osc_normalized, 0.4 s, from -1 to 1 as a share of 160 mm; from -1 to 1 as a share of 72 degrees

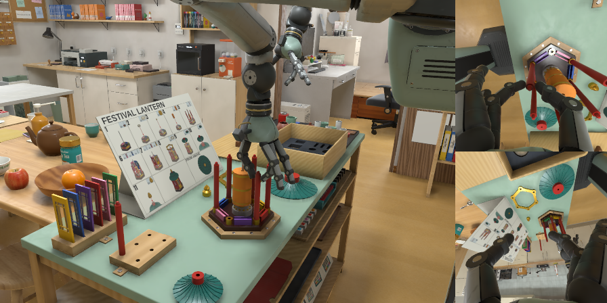R 503 -395 1127, 11 48 -87, -97 24 1, 59, tips 0 -39 145, 23 102 130, 0 37 146, -23 102 129. L 391 22 962, -5 3 -100, 98 -21 -5, 15, tips 0 16 144, 23 -77 145, 0 -17 146, -23 -80 145. Base. Camera 78 792 1310, 43 -84 -33, -89 -46 1

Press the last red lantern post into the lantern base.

[0.000, 0.000, 0.000, 0.000, 0.000, 0.000, 0.07, 0.000, 0.000, 0.000, 0.000, 0.000, 0.000, 0.000, 0.000, 0.000, 0.000, 0.000, 0.000, 0.001, 0.001, 0.028, 0.000, 0.000, 0.000, 0.68, 0.000, 0.005, 0.008, 0.000, -0.093, -0.052, 0.000, 0.000, 0.007, 0.000, -0.083, -0.052, 0.000, 0.000, 0.000]
